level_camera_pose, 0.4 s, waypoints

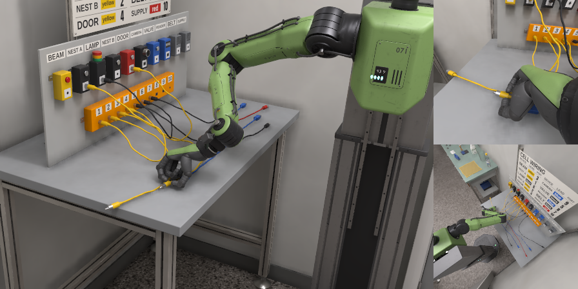R -93 674 1250, -31 88 -37, -81 -4 59, 6, tips 18 32 106, 18 62 107, 7 43 73, -10 40 66. Base. Camera 676, 2 40 92, 100 -6 0
R477668562469588463419496559006t500500500i500500500m500500500r500500500 B500500500

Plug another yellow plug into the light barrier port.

R476671562471588462419498558008i500501501m500500501
